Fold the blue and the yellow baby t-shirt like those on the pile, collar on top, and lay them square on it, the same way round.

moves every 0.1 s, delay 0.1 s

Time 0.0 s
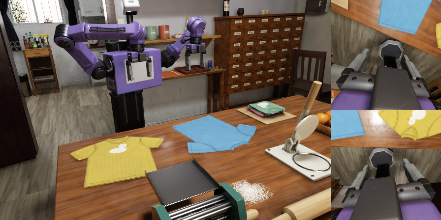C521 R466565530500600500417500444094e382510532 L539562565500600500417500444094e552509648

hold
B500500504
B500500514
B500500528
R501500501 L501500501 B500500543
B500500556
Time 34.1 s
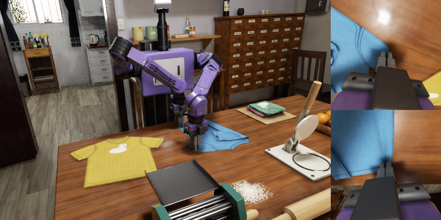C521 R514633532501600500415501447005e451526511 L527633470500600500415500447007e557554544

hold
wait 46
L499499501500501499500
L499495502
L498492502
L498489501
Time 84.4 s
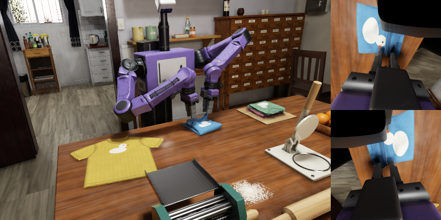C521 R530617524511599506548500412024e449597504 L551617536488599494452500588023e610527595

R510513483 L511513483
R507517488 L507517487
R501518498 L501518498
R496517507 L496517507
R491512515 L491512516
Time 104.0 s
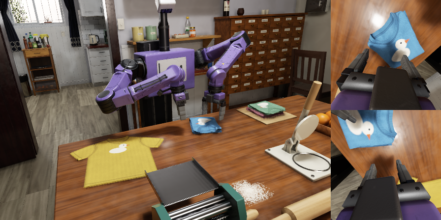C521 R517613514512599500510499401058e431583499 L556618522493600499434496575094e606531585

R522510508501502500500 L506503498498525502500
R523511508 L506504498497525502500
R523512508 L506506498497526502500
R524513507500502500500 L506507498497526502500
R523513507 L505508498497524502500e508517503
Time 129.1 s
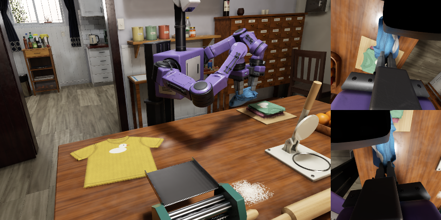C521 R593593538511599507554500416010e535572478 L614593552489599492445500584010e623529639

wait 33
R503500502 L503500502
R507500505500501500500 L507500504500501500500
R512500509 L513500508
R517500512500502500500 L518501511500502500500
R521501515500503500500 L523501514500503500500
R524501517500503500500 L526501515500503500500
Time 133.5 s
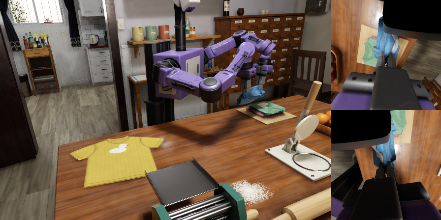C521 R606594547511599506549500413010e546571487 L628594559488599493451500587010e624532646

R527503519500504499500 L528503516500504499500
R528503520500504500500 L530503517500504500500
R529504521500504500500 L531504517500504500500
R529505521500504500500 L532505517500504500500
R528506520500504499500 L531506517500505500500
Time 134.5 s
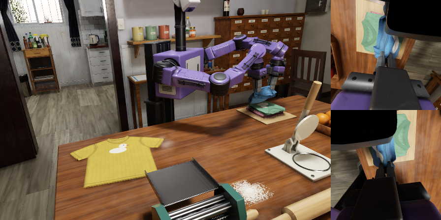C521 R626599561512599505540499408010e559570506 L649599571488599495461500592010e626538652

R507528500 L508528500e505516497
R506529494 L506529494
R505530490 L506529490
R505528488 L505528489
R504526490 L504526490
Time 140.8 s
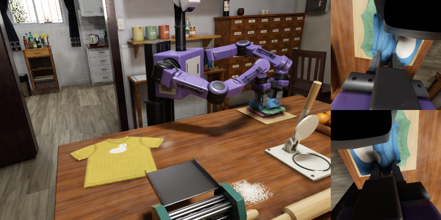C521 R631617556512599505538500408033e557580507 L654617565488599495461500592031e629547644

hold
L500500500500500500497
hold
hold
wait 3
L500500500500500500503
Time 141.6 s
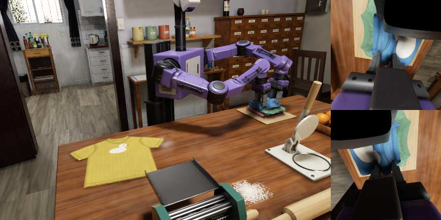C521 R631617556512599505538500408033e557580507 L654617565488599495461500592032e629547644

hold
L500500500500500500497
hold
hold
hold
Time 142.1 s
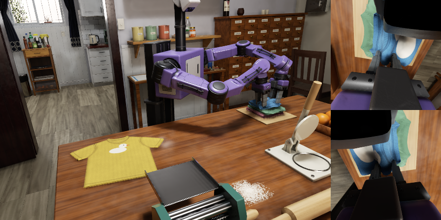C521 R631617556512599505538500408033e557580507 L654617565488599495461500592032e629547644

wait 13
L500501500500500500503
hold
hold
L500500500500500500497
hold
hold
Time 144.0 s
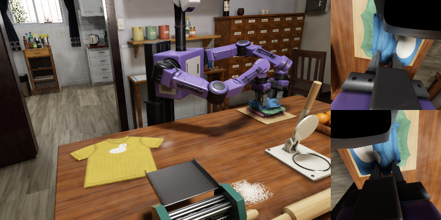C521 R631617556512599505538500408033e557580507 L654617565488599495461500592032e629547644

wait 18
L500501500
R500502500501500500500 L500502500501500500500
R500503500 L500503501
R500504500502500501500 L499504501502500500500
R500505501 L499505501
R500505501 L499505501502500501500
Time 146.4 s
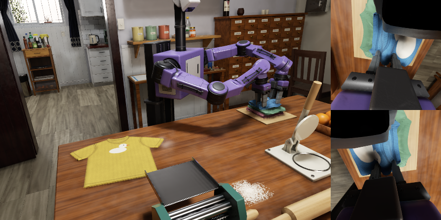C521 R631617556512599506538500408033e557581506 L654617565488599495461499592032e629547644

R499505501501500501500 L499505502
R500499500500500500500 L500500500500500500500
L500499500500500500500
R501498500500500500500
R500500500
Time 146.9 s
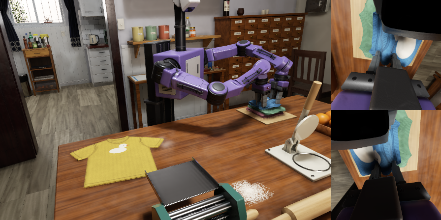C521 R631618556512599507538502408033e557581507 L654618565487599497461498592032e629547643

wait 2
R500500500503500502500 L500501500503501501500
R500500500506500503500 L500501500506501502500
hold
L500500500504500502500
R501500498 L501500499
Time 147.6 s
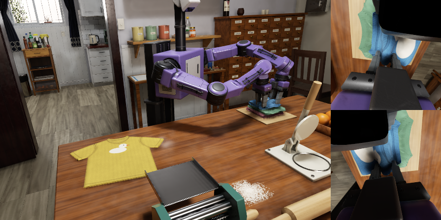C521 R631618556510599511538506408033e556582507 L654618565486599501462494592032e629547640

R502500497 L502500497
R502500496 L502501496
R503501494 L503501494
R503501494 L503500494
R503501494 L503500494
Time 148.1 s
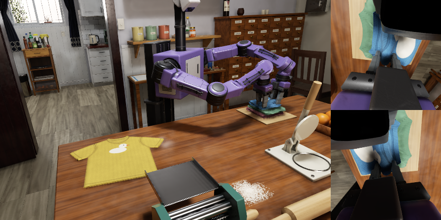C521 R631618555509599512538508408033e556582506 L654618565485599502462492592032e629547638

R503500494 L502500494
R502500494 L502501494
R502500495 L502501495
hold
hold
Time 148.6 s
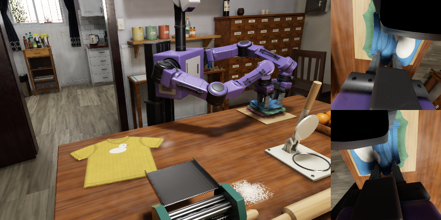C521 R632618553509599512538508408033e556582506 L655618562485599502462492592032e628547636

hold
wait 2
R500501499499500500500 L500501500499500499500
R500501499498500499500 L500501499498500499500
hold
R500501500
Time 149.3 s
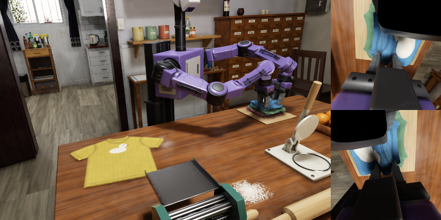C521 R632618552509599512538507408033e556581506 L655618562485599502462493592032e629547636

hold
hold
hold
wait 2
R500501499500500500525 L501501500500500500526
hold
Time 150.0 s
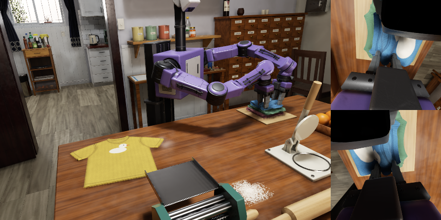C521 R632618552510599510538506408038e556581506 L655618562486599501462494592032e629547636

hold
R500500500
hold
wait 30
R500500500500500500490 L499500500500500500490
R500500500500500500490 L499500500500500500490
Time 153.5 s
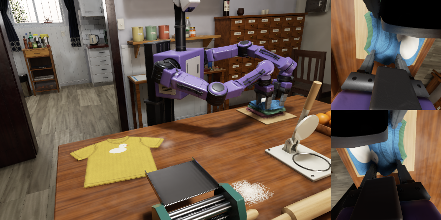C521 R632618552510599510538506408058e556582505 L655618562486599500462494592058e629547636

R500500500500500500490 L500500500500500500490
R500500500500500500490 L500500500500500500490
R500500500500500500490 L500500500500500500490
R500500500500500500490 L500500500500500500490
R500500500500500500490 L500501500500500500490
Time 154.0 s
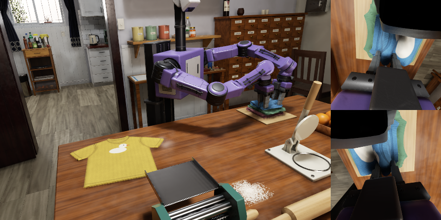C521 R632618552510599510538506408029e556582506 L655618562486599501462494592029e629547636

L500501499500500500490
hold
hold
L500501500
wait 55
R500501500503500502500 L500501500503500501500
R500501500506500503500 L500502500506500503500
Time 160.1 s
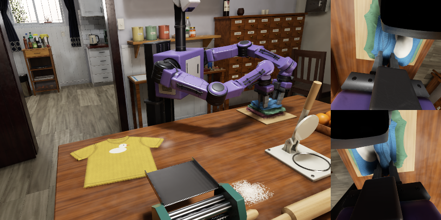C521 R632618552510599510538506408021e556581505 L655618562486599501462494592021e629547636

R500502500509500504500 L500502500509500504500
R501502499510500504500 L500503499510500504500
L500502500508500503500
R500501500505500502500 L500502500
hold
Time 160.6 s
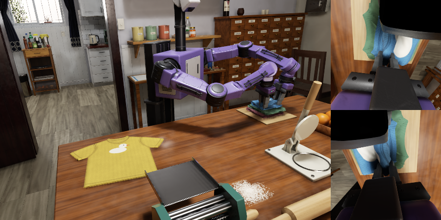C521 R632618552506598520538516409021e556583506 L655618562482598510462484591020e628547630

hold
hold
hold
L500500500
hold
hold
hold
L500500500
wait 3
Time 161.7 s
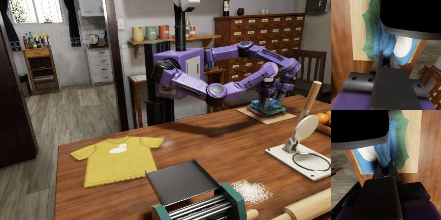C521 R632618552505597522538518409021e555583506 L655618562481598512462482591020e627547628

hold
R501501499499500500512 L501502500499500500512
R501501499497500499500 L501503499498500499500
R501501498496500499500 L501503499497500499500
R501500498496500498500 L501502498496500498500
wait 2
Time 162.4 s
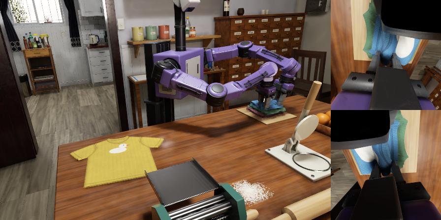C521 R633618552506598519538515409033e556583506 L655618562482598509462485591032e628547630

hold
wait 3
R500499501 L500499501
R499497502 L499498502
hold
hold
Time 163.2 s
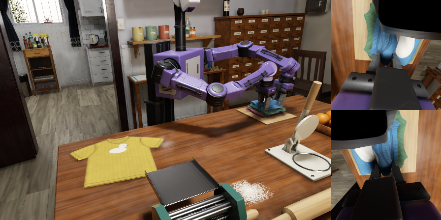C521 R633618552507598518538514409033e556582505 L656618561483598508462486592032e628547631

L500499500
hold
hold
hold
R500500500500500500490 L500500500500500500490
R500500500500500500490 L500500500500500500490
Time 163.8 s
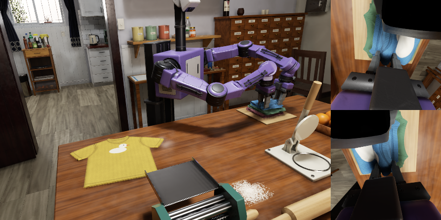C521 R632617552507598518538514409033e556582505 L655617562483598508462486592028e628547631

R500500500500500500490 L500500500500500500490
R500500500500500500490 L500500500500500500490
hold
L500501500500500500492
L500501500500500500492
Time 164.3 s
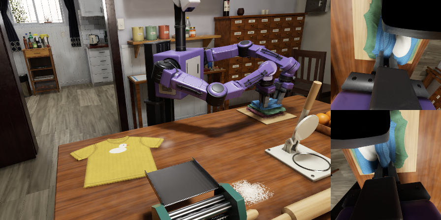C521 R632617552507598518538514409017e556582505 L655617562483598508462486592015e628547631

hold
R500500500500500500509
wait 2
L500500500
hold
R500501500502500501500 L500501500501500500500
R500503500504500502500 L500503500
R500505500506500503500 L500504500502500501500
R500506500507500503500 L500506500503500501500
hold
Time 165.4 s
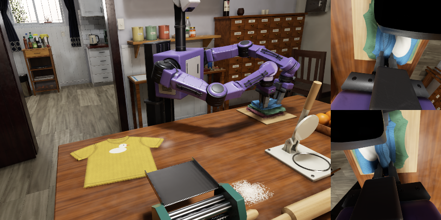C521 R632618552506598520538517409018e556583505 L655617562482598508462485591014e628547630

R500504500504500502500 L500505500502500501500
R500503500502500501500 L500504500
hold
hold
hold
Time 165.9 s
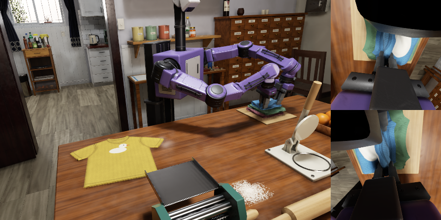C521 R632618552504597526538522410018e555584506 L655618562481598511462483591014e628547629

R501500500 L501501500
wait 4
L500500500
hold
hold
L501501500
R500500500 L500500500
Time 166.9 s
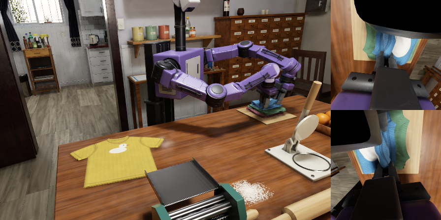C521 R633618552504597526538522410018e555584506 L655617562481598511462483591014e627547628

hold
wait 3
R500502499498500499510 L501503500498500499510
R500503499497500499505 L501505500496500498507
hold
R500502500498500499497 L500504500
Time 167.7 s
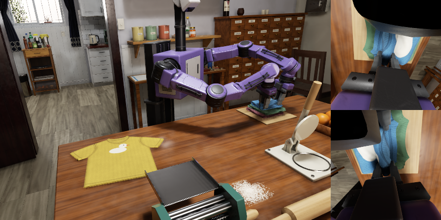C521 R633618552505597524538520410023e555584506 L655618562482598509462485591021e628547629

R500502500
hold
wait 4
L500500500
hold
hold
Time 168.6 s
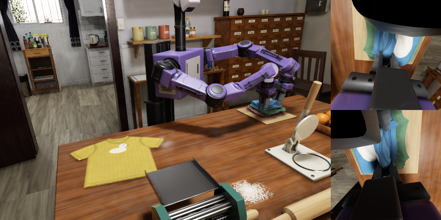C521 R632619552506597523538519410022e555584505 L655618562483598507462487592021e628547631

hold
L500500500
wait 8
R500501499499500500504 L500502500499500500503
R500502499498500500500 L501504500
L501504500499500499500
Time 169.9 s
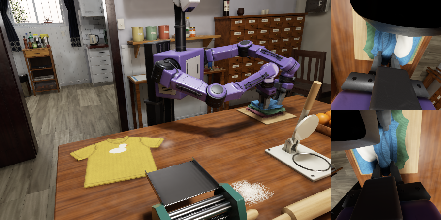C521 R632619552506597523538519410026e555584505 L655618562483598507462487592024e628547631

hold
hold
hold
R501501500500500500497
R501501500500500500490
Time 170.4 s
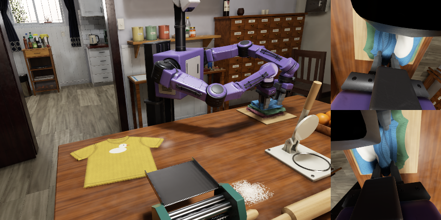C521 R632619552506598521538518409025e555583505 L655618562484598506462488592024e628547632

hold
R500501500500500500507
hold
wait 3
L500500500
hold
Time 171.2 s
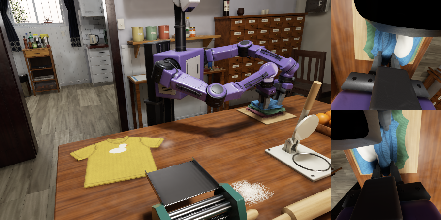C521 R632619552506597521538518409026e555583505 L655618562484598506462488592024e628547632

hold
hold
L500500500
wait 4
R501501499497500499504 L501502499499500500504
R501501499495500498500 L501504499
hold
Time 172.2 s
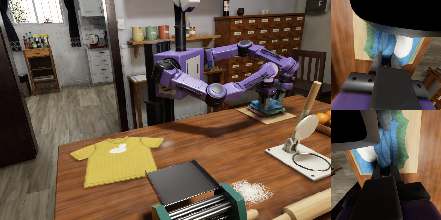C521 R633619552506598521538517409030e555583505 L655618562484598506462488592024e628547632

L500503500499500500500
hold
hold
hold
hold
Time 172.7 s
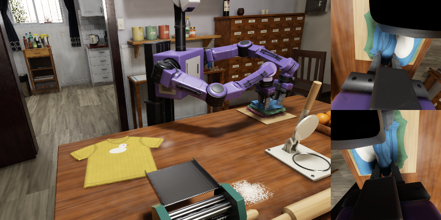C521 R633619552508598517538513409030e556583505 L655618561484599505462489592028e628547632

hold
hold
L500500500
hold
hold
hold
R500501500 L500500500
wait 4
R500501500499500500503 L501502500500500500503
R500501499 L501503499499500499500
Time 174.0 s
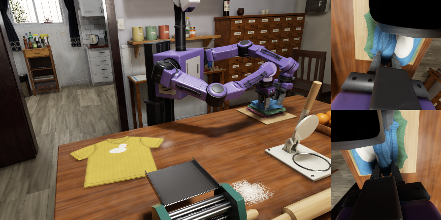C521 R633619552508598517538513409030e555583505 L655618561484599505462489592028e628547632

hold
R501501500499500500500
L500502500
R501501500
hold
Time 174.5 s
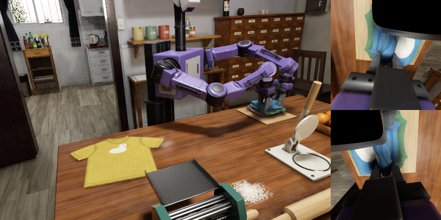C521 R633619552508598516538512408033e556583506 L656618561485599504462490592031e628547633

hold
hold
hold
hold
L500500500
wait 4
L500500500
hold
hold
hold
R500501500499500499505 L500502500499500500505
L500503500
hold
hold
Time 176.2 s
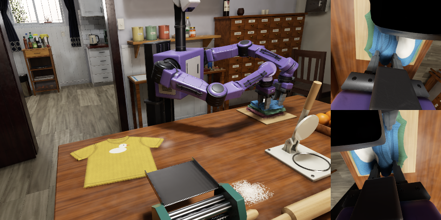C521 R633619552508598515539511408037e556582505 L655618561485599503462491592036e628547633

hold
hold
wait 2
R500501500499500500505 L501502500499500500506
hold
hold
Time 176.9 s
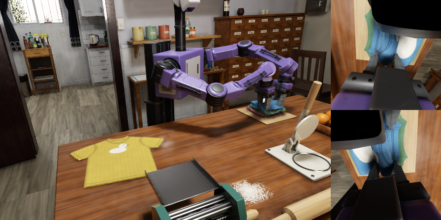C521 R633619552509599515539510408042e556583505 L656618561485599503462492592042e628547633

R500501500499500500500
hold
L500502500
hold
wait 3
R501501500500500500506 L500502500500500499505
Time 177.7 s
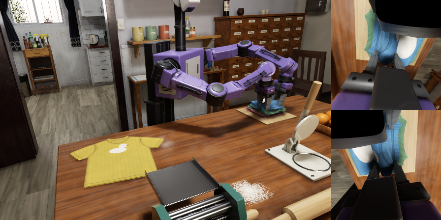C521 R633619552509599514539509408042e556582505 L656619561484599502462492592042e628547634

R501501500499500499500
hold
hold
hold
hold
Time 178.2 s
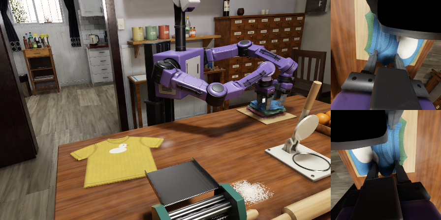C521 R633619552510599513539508408048e556582505 L656619561485599502462493592047e628547634

hold
R500501500500500500490 L500501500500500500490
R500501500500500500490 L500502500500500500490
R500501500500500500490 L500502500500500500490
R500501500500500500490 L500502500500500500490
R500501500500500500490 L500502500500500500490
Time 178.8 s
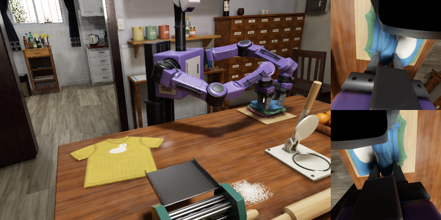C521 R633619552510599513539508408039e556582505 L656619561485599502462493592028e628547634

R500502500500500500490 L500503500500500500490
R501502500500500501490 L500503500500500500490
R501501499500500501490 L500502500500500500490
R501501499500500501490 L500502500500500500490
R501502499500500500490 L500503500500500500491
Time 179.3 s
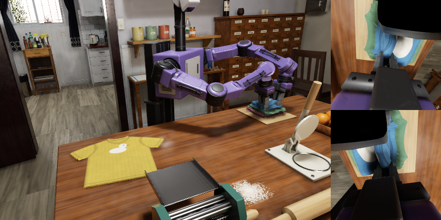C521 R633619552509599513539508408016e556582506 L655618561485599502462493592016e628547634

R501502499500500500492 L501503499500500500492
R500502499500500500492 L501503499500500500493
R500502499500500500492 L501502499500500500493
R500502499500501500492 L501503500500500500493
R501502500500501500493
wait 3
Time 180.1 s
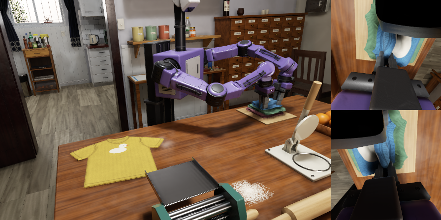C521 R633619552510599513538508408015e556583505 L655618561485599501462493592014e628547634

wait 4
R500499499 L501500499
R500496499 L501496499
R500491499 L501491499
R500486499 L500487500
R500482500 L500483500
R500481500 L500482500
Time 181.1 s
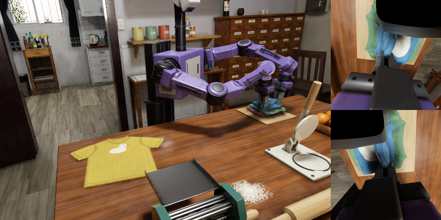C521 R633617552510599513538508408014e556581505 L656616561485599501462493592013e628546635

R500483501 L500483500
R500486500 L500487500
L500492500
L500495500
R500498500
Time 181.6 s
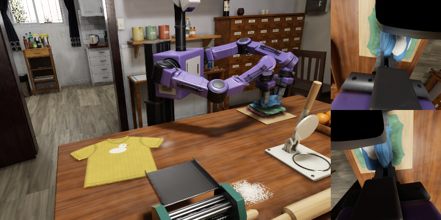C521 R633611552509599513538508408014e557578505 L656611561485599501462493592013e627543635

hold
hold
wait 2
R499494500 L499494500
R497487500499500500500 L498487500
R494477499498500500500 L495478499499500500500
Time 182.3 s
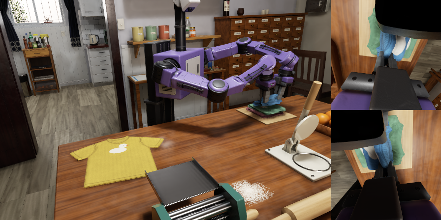C521 R633610552509599513538508408014e557578505 L656610561485599501462493592013e627542635

R490471498 L492472498
R486471497497500500500 L487472497498500499500
R481475495497500500500 L482477496e497489508
R475482493 L475483493
R468488490498500500500 L469488491499500499500
